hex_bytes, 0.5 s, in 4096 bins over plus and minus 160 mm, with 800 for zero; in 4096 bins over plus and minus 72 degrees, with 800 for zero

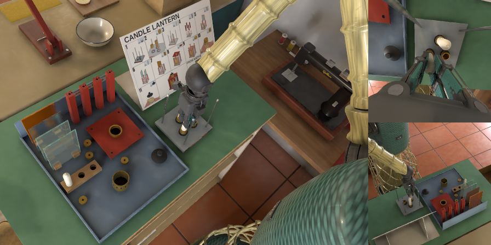R 171 940 588, 1 100 0, 84 -1 54, 16. Base. Camera 1056, 14 85 51, 99 -17 0

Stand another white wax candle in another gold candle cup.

805802898800800800E91800800800
